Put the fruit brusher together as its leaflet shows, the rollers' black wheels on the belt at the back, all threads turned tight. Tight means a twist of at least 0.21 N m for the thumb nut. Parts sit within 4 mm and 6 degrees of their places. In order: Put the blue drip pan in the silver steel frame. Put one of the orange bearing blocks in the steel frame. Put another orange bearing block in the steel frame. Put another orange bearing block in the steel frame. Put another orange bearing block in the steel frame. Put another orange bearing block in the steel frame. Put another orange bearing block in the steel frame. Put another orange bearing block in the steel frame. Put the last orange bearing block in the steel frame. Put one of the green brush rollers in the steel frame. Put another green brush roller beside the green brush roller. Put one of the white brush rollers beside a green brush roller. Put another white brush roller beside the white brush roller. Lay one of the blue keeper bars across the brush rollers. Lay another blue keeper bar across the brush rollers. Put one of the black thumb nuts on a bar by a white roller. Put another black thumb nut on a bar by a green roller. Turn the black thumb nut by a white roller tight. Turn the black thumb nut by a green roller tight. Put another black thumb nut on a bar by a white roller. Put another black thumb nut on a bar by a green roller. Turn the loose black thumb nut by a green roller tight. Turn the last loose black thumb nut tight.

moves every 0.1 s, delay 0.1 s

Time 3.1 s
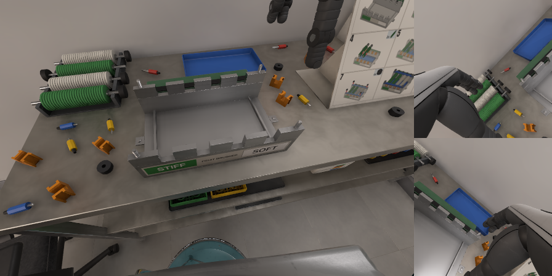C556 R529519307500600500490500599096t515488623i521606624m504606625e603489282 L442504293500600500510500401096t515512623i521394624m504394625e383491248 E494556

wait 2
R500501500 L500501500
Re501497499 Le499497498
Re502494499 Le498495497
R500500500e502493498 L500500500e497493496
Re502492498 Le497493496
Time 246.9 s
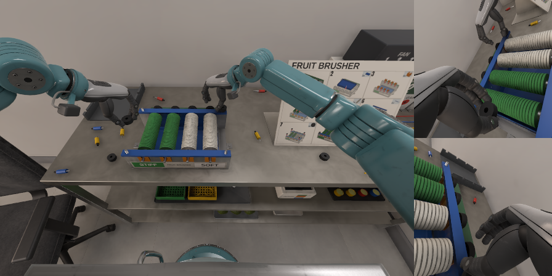C551 R508592371491599508428488568036t524521624i524572625m506572625e581556301 L443577334500600500444500417021t515472624i524435625m506436625e376544268 E500552

R520501508t492501500
R520502499t491496500
R516502490t492492501
R509502484t495489502e518501494
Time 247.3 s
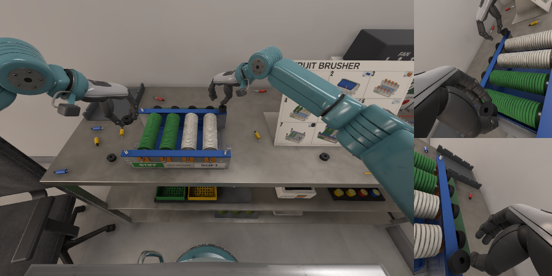C551 R514592372491599508428488568026t514532622i524572625m506572625e583555300 L443577334500600500444500417021t515472624i524435625m506436625e375544268 E500552

R501502482t499488502
R493501484t503490501
R487500488t505493501
R483500495t506497501
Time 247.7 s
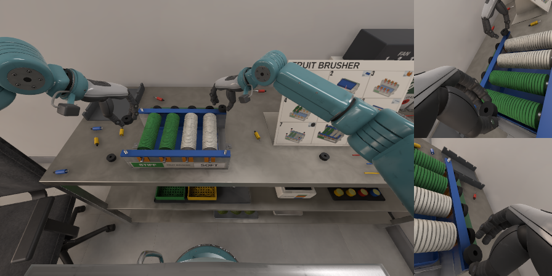C551 R514592366491599508428488568040t509517624i524572625m506572625e589556297 L443577334500600500444500417021t515472624i524435625m506436625e375544268 E500552

R482500504t505501500
R486500510t505504500
R492500516t503508500
R499500518t500510499
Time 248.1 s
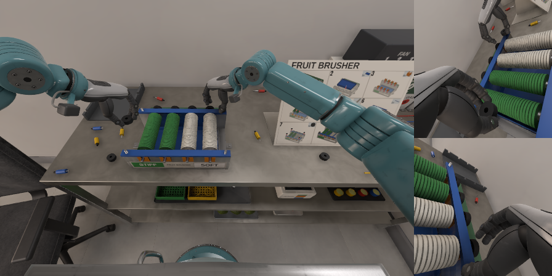C551 R508592367491599508427488568045t518512625i524572625m506572625e584556300 L443577334500600500444500417021t515472624i524435625m506436625e375544268 E500552

R507500518t496511499
R515500515t493509499
R521501508t491503500
R521502499t491497500
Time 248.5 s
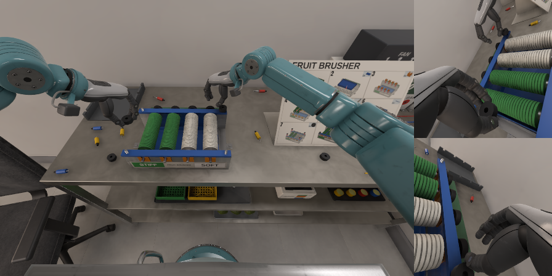C551 R511591373491599508428488568029t520529623i524572625m506572625e581555301 L443577334500600500444500417021t515472624i524435625m506436625e376544268 E500552

R517502490t492493501
R509502485t496490502
R501501482t499489502
R497501485t502490501
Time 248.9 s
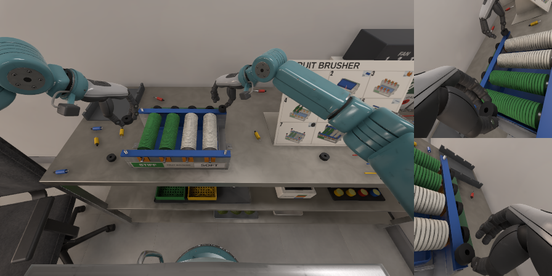C551 R516592369491599508428488568032t509526624i524572625m506572625e587556298 L443577334500600500444500417021t515472624i524435625m506436625e375544268 E500552

Rt505493501
R499500498t506497501
Rt504501500
Rt502504500
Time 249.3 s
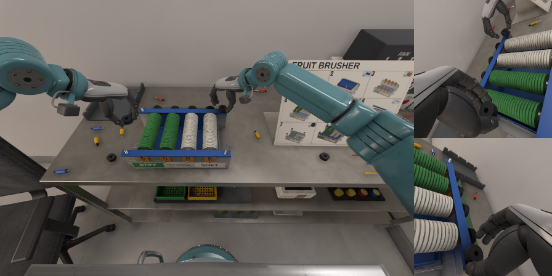C551 R515592366491599508427488568040t514517625i524572625m506572625e589557297 L443577334500600500444500417021t515472624i524435625m506436625e375543268 E500552

R496500499
R489500496
R484500497t501503500
R482500503t503505499
R485500510t503507499
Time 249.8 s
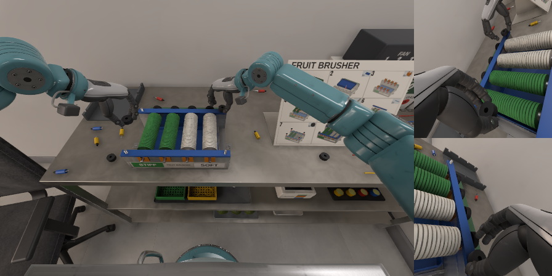C551 R512592365491599508428488568040t513517625i524572625m506572625e587557298 L443577334500600500444500417021t515472624i524435625m506436625e375544268 E500552

R491500516t501509499e485493507
R499500518t498509499
R508500518t495507499
R515501513t494503499
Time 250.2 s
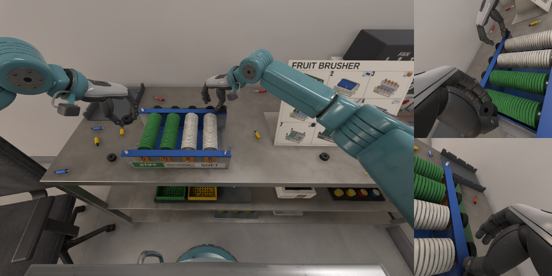C551 R507592370491599508428488568034t520523624i524572625m506572625e581555301 L443577334500600500444500417021t515472624i524435625m506436625e376544268 E500552

R519502506t493498500
R518502497t496496501
R515501489t497493501
R509502484498500497500t499493501
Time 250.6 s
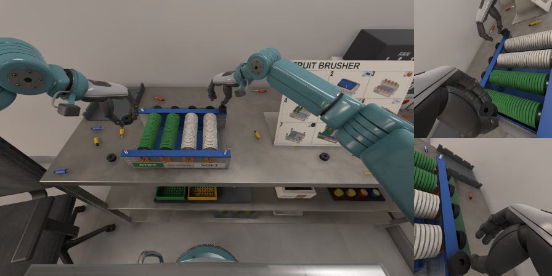C551 R514592373491599508428488568029t513528623i524572625m506572625e584555300 L443577334500600500444500417021t515472624i524435625m506436625e375544268 E500552

R504506479493500492500t502490501
R500504483492500492500t503493501
R498502492t503497501 Lt501482494m500508496
R500501498t502501500
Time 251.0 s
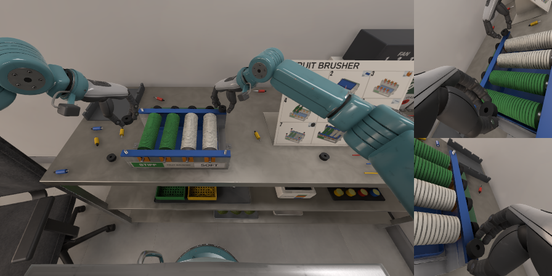C551 R517594365499600501427499568037t513520624i524572625m506572625e586554299 L443577334500600500444500417021t515472624i524435625m506436625e375544268 E500552

hold
hold
Rt501505500i500495500m500495500
hold
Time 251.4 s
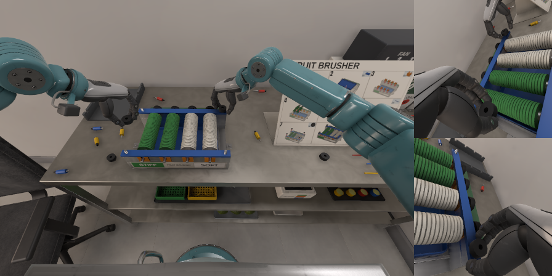C551 R517594365500600500427500568037t515521624i524572625m506572625e586554299 L443577334500600500444500417021t515472624i524435625m506437625e375544268 E500552

Rt500504500i500494500m500495500
Rt500504500i500494500m500495500
Rt500504500i500499500m500495500
Rt500504500m500499500
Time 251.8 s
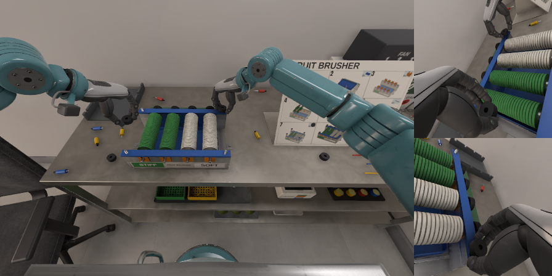C551 R517594365500600500427500568027t515525624i524567626m506567626e586554299 L443577334500600500444500417021t515472624i524435625m506437625e375544268 E500552

Rt500505499i499495499m500497499
R500500500t501516495i498488497m499491496
Rt502521493i498486496m499488495
Rt502521493
R500499500500504500500t503522493i498486496m500488496
R500499500500511500500
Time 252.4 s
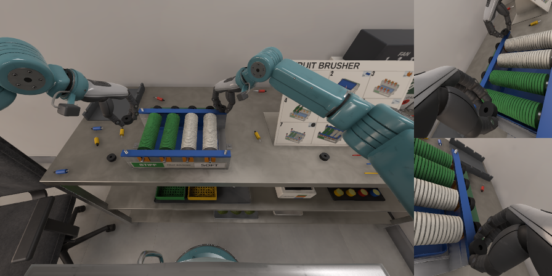C551 R516594365500600500427500568021t514529624i524565626m506564625e586554299 L443577334500600500444500417021t515472624i524435625m506437625e375544268 E500552

R500499500500516500500
R501500500500517500500t504524492m499488495
R501500500500517500500t506527490i497485495m499486494
R501500500500518499500t507530488i497484494m499485493
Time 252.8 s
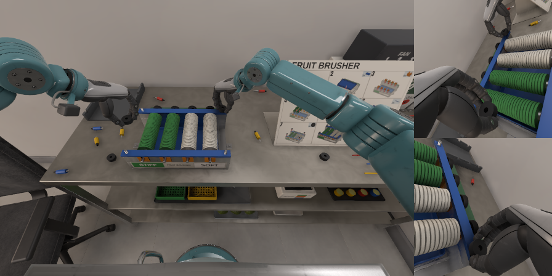C551 R516594365499600500442500582020t513528624i524563626m506564626e586555299 L443577334500600500444500417021t515472624i524435625m506437625e375544268 E500552

R501500500500518499500t507531488i497483494m499484493e496498502
R501499500500518500500t507530488
R501500500500517500500
R501500500500517500500
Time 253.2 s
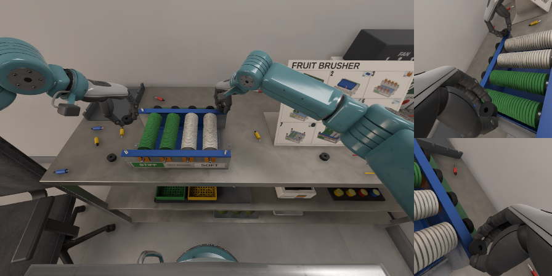C551 R516594365500600500465500594020t512529624i525563626m506564626e585555300 L443577334500600500444500417021t515472624i524435625m506437625e375544268 E500552

R501499500500515500500
R501499500500511500500
R500500500500508500500
R500500500500506500500t507531488
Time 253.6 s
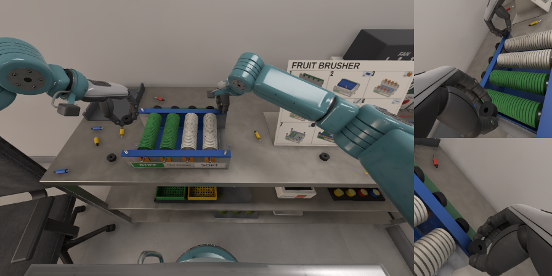C551 R517594365500600500484500599020t514529624i525563626m506563625e582555300 L443577334500600500444500417021t515472624i524435625m506437625e375544268 E500552

R500499500500506499500
R500499500499506499500
R500500500499508500500
R501500500500513500500
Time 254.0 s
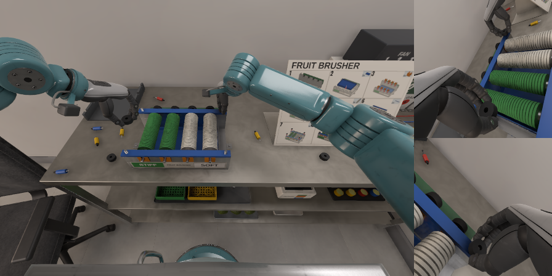C551 R516594365500600500493500600020t514529624i525563626m506563625e579555301 L443577334500600500444500417021t515472624i524435625m506437625e375544268 E500552

R501500500500516500500
R500500500500517500500
R500500500500518500500e486497504
R500500500500518500500
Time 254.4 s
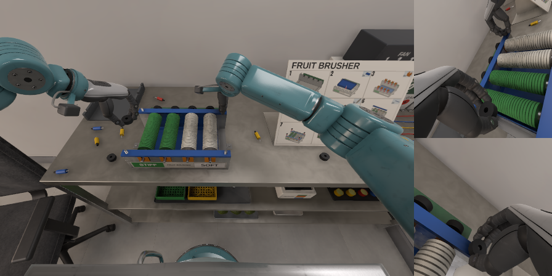C551 R517594365500600500516500599020t514529624i525563626m506563625e575556302 L443577334500600500444500417021t515472624i524435625m506437625e375544268 E500552

R501499500500515500500
R501499500500511500500t509531487i496482493
R501500500500508499500
R501500500500506499500
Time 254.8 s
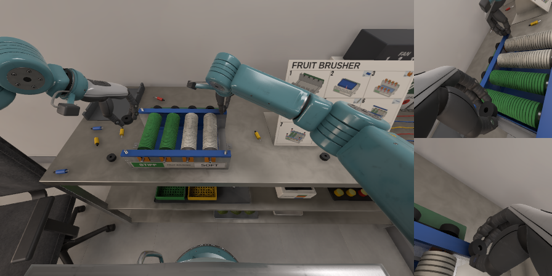C551 R516594365499600500536500593020t513529624i525563626m506563626e570555303 L443577334500600500444500417021t515472624i524435625m506437625e375543268 E500552

R501499500500506500500
R501499500500506500500
R501500500500506500500
R501500499500507500500
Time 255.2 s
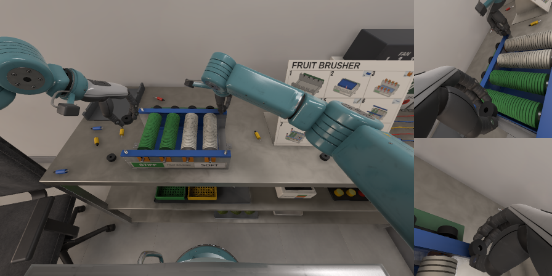C551 R516594365500600500544500590020t512528624i525563625m506563626e567555303 L443577334500600500444500417021t515472624i524435625m506437625e375543268 E500552

R501499499500507500500t511532487
R501500500499506500500
R501500500499506500500
R502499499500507500500
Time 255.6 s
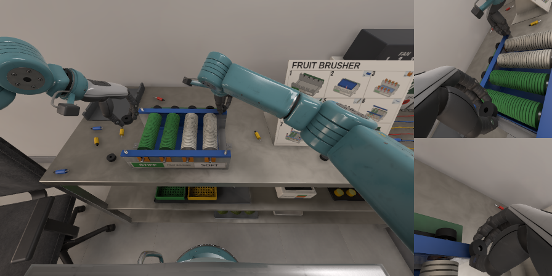C551 R516594365500600500552500586020t513528624i525563625m506564626e565555303 L443577334500600500444500417021t515472624i524435625m506437625e375543268 E500552

R502500499500509500500
R502500499500514499500
R502499498500513499500
R502500498499507500500
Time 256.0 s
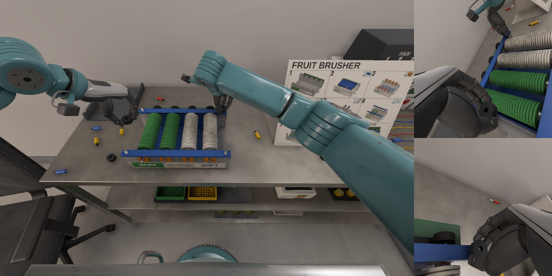C551 R516594365500600500563500578019t515529624i524562625m506564626e561555303 L443577334500600500444500417021t515472624i524435625m506437625e375543268 E500552

R502500498499503500500
R501499499500500500500
Lt502482495i498511497m500507498
hold
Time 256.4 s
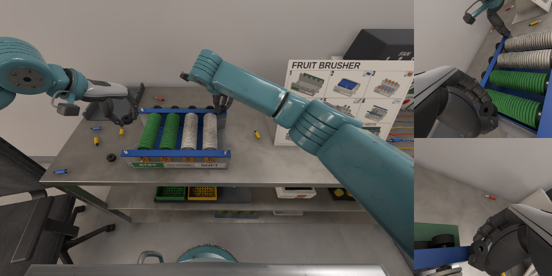C551 R516594365500600500567500575019t515529624i524561625m506564626e559554303 L443577334500600500444500417021t515472624i524435625m506437625e375543267 E500552

hold
Ri497485494m499483492
R500500499500500500500
hold
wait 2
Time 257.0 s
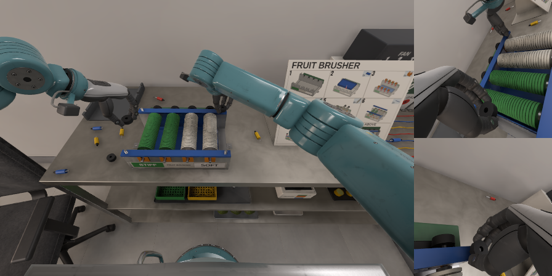C551 R516594365500600501566500575019t515529624i525561625m505564626e559555303 L443577334500600500444500417021t515472624i523435625m506436625e375543268 E500552

R500500500500500500500
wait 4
Rt504516495i498493497m500491496 L498504490500507500500
Rt499500500i500499500m500499500 L495509478500514499500
Rt500499500i500501500m500501500 L492515467499520499500
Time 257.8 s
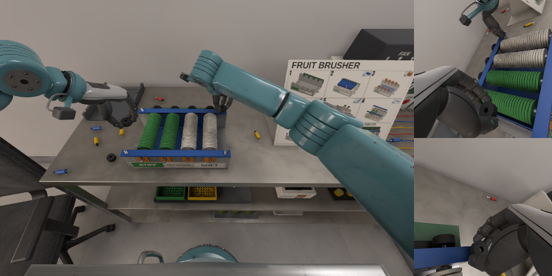C551 R516594365500600501566500576019t515528624i524561625m505564625e559555303 L443578332500600500440500420021t515472624i523435625m506436625e375543266 E500552

Rt501499500i500502500m500501500 L492520464499523499500
R500500499t501499500i500502500m500502500 L494523473499518499500
R500498499t501500500i500501500m500500499 L497524487499509499500
R502486499t501495500i500507500m500505500 L499516496
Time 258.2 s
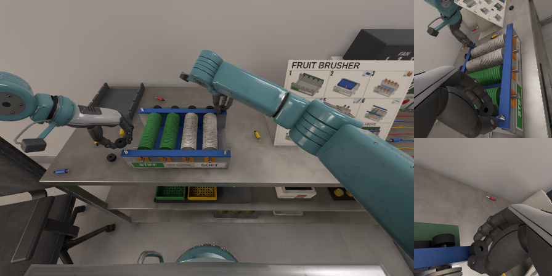C551 R516594365500600501566500575025t515526624i525564625m505567626e559555303 L439587319501600499419500441021t515472624i523435625m506436625e370542255 E500552

R507473497500498500500t500491500i500513500m500511499e512484505
R525472488500490500500t500493500i499511500m501509500e543478504
R544481479500483500500i499505500m501504500e570484495
R556490474499478500500e580494483
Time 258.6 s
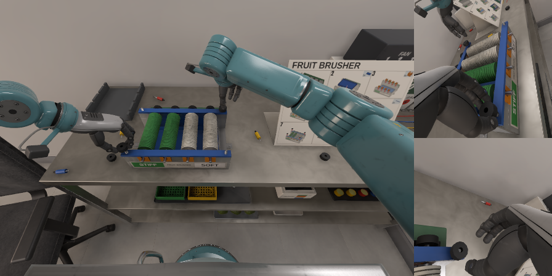C551 R523584362500600501558499581042t515519624i524576625m506576625e568549305 L439590318502600498419501442021t515472624i523435625m506436625e370543254 E500552

R558494472499476500500m500499500e580500472
R558496471499475500500m500499500e577499463
R559497471499475500500e572498453
R559496471499475500500e565497445
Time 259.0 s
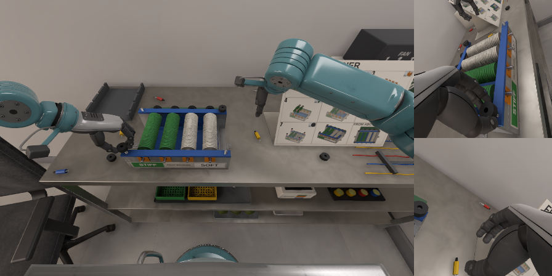C551 R544582351500600501531499595043t515518624i524576625m506576626e601547294 L439590318502600498419500442021t515472624i523435625m506436625e369543254 E500552

R559496471499476499500
R559498472499476499500
R557502473499476500500 L500500500
R548518477500480500500
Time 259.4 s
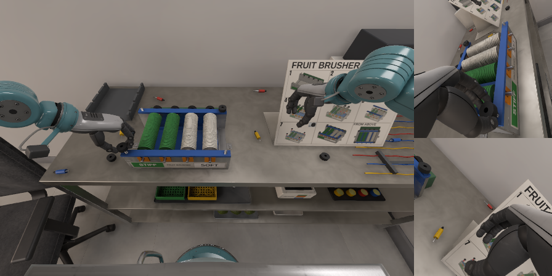C551 R570580339500600500495500600042t515518624i524576625m506575625e627544267 L439590318502600498419500442021t515472624i523435625m506436625e369543254 E500552

R537534483500485500500
R522538490500491500500
R509531496
R502518499
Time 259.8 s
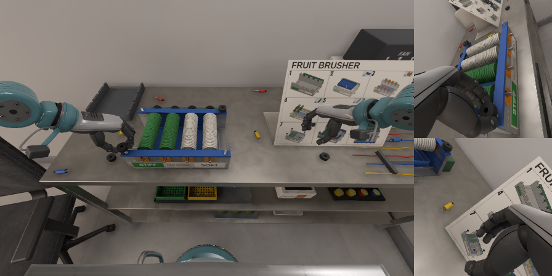C551 R586593330500600500471500596042t515518624i524576625m506575625e635540248 L439590318502600498419500442021t515472624i523435625m506436625e369543254 E500552

hold
hold
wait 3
R499500500
hold
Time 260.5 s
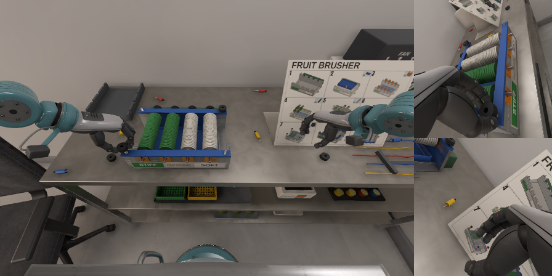C551 R586596330500600500471500596042t515518624i524576625m506575625e635541247 L439590318502600498419500442021t515472624i523435625m506436625e369543254 E500552

hold
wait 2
L500500501502501499500
L501502501
L500504500
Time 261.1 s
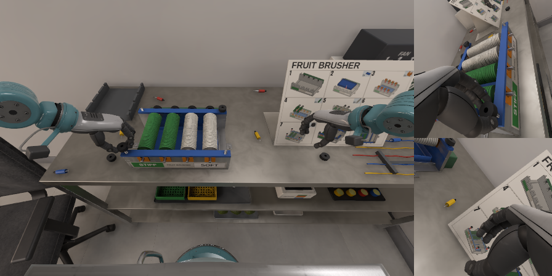C551 R586596330500600500471500596042t515518624i524576625m506575625e635541248 L439590318503600500418502442021t515472624i523435625m506436625e369543254 E500552

L500504500
L500505500
L500505500
L500505500
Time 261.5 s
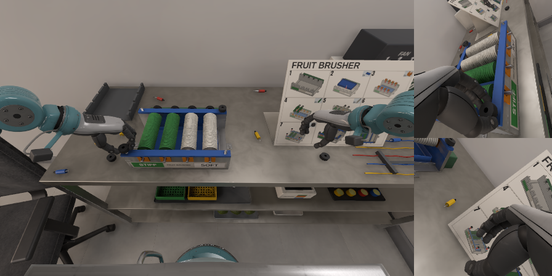C551 R586596330500600500471500596042t515518624i524576625m506575625e635541248 L440592318503600500418502443021t515472624i523435625m506436625e369543253 E500552

L500504500
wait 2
Lt501491498i499505498m500504498
Lt499500500i500501500m500501500
Lt500501500i500499500m500499500
Lt500501500i500498500m500498500
Lt500502500i500498500m500497500
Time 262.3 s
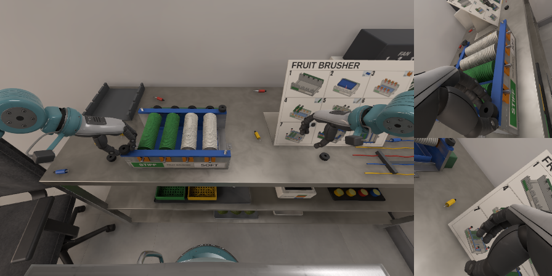C551 R586596330500600500471500596042t515518624i524576625m506575625e635541248 L440593318503600500418502443024t515474624i523434626m506436625e369544253 E500552

Lt500502500i500497500m500497500
Lt500505500i500495500m500493500
Lt500504500
Lm500496500
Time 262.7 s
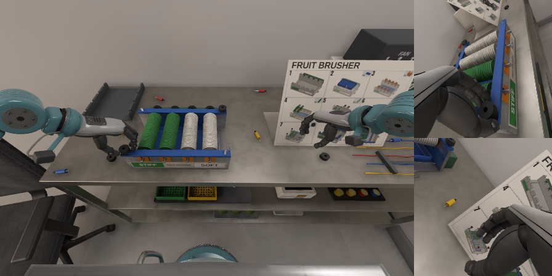C551 R586596330500600500471500596042t515518624i524576625m506575625e635541248 L440593318503600500418502443033t515477624i523429626m506430625e369544253 E500552

Lm500499500
L501498505502500499500
L502494513504499497500
L505494518505499495500
L509496517504500495500t500498500
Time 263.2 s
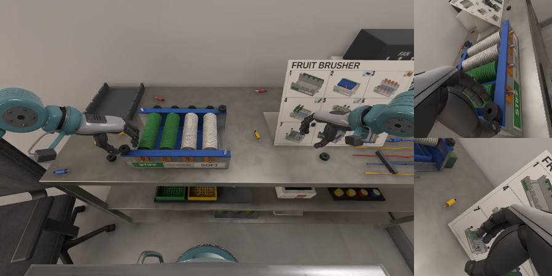C551 R586596330500600500471500596042t515518624i524576625m506575625e635541248 L440592321505600503419505442038t515480625i523428626m506427625e369544254 E500552

L513499511503501497500
L517499504t502494500
L517500497500500499500t503494499
L516500489t505494499
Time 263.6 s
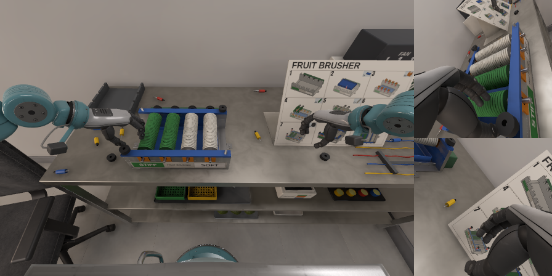C551 R586596330500600500471500596042t515518624i524576625m506575625e635541248 L444591326509599507419512443040t512483625i523428626m506427625e371547258 E500552

L510501483t507497500
L501502480t507501501
L493502482t506504501
L487502487t503506501
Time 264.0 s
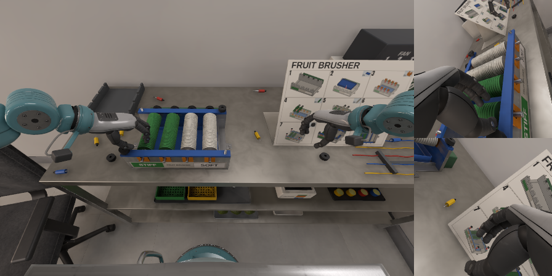C551 R586596330500600500471500596042t515518624i524576625m506575625e634541248 L449591321510599507419512443029t516472623i523428626m506427625e371546257 E500552

L483501495t500508501
L482501503t498507501
L485501510t496506501
L490501516t493505501
